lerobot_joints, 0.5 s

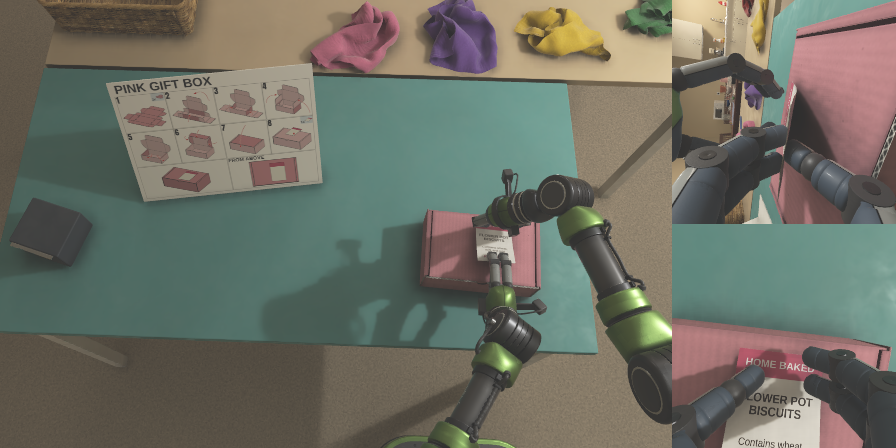R joints -18 30 53 36 -70 86, 651 13 111, 21 -4 -98, 14 -99 7, 28, tips 0 -23 145, 12 22 147, -12 22 146. L joints -31 -4 87 -13 -56 35, 563 23 119, 94 -6 -34, -35 -5 -94, 0, tips 0 7 145, 12 -4 147, -12 -6 146. Torso joints 774. Base. Camera 173 332 1309, 36 2 -93, 4 -100 0
{"right_j1.pos": -18.0, "right_j2.pos": 30.5, "right_j3.pos": 53.0, "right_j4.pos": 36.2, "right_j5.pos": -69.8, "right_j6.pos": 86.2, "right_grip.pos": 22, "right_thumb_x.pos": 0.0, "right_thumb_y.pos": -23.4, "right_thumb_z.pos": 145.3, "right_index_x.pos": 11.5, "right_index_y.pos": 22.2, "right_index_z.pos": 146.7, "right_middle_x.pos": -11.5, "right_middle_y.pos": 21.8, "right_middle_z.pos": 146.3, "left_j1.pos": -31.5, "left_j2.pos": -4.1, "left_j3.pos": 87.5, "left_j4.pos": -13.4, "left_j5.pos": -55.7, "left_j6.pos": 35.1, "left_grip.pos": 0, "left_thumb_x.pos": 0.0, "left_thumb_y.pos": 7.0, "left_thumb_z.pos": 144.6, "left_index_x.pos": 11.5, "left_index_y.pos": -4.2, "left_index_z.pos": 146.5, "left_middle_x.pos": -11.5, "left_middle_y.pos": -6.3, "left_middle_z.pos": 146.0, "t1.pos": 773.6, "forward.pos": 0.0, "left.pos": 0.0, "turn_left.pos": 0.0}

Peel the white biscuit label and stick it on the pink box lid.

{"right_j1.pos": -18.0, "right_j2.pos": 31.0, "right_j3.pos": 50.8, "right_j4.pos": 36.6, "right_j5.pos": -68.5, "right_j6.pos": 85.2, "right_grip.pos": 23, "right_thumb_x.pos": 0.0, "right_thumb_y.pos": -23.7, "right_thumb_z.pos": 145.9, "right_index_x.pos": 11.5, "right_index_y.pos": 22.5, "right_index_z.pos": 146.8, "right_middle_x.pos": -11.5, "right_middle_y.pos": 22.0, "right_middle_z.pos": 146.3, "left_j1.pos": -31.8, "left_j2.pos": -4.6, "left_j3.pos": 87.9, "left_j4.pos": -13.6, "left_j5.pos": -55.7, "left_j6.pos": 35.5, "left_grip.pos": 0, "left_thumb_x.pos": 0.0, "left_thumb_y.pos": -7.1, "left_thumb_z.pos": 137.5, "left_index_x.pos": 11.5, "left_index_y.pos": 9.6, "left_index_z.pos": 139.6, "left_middle_x.pos": -11.5, "left_middle_y.pos": 3.7, "left_middle_z.pos": 141.2, "t1.pos": 773.6, "forward.pos": -0.1, "left.pos": 0.0, "turn_left.pos": 0.0}
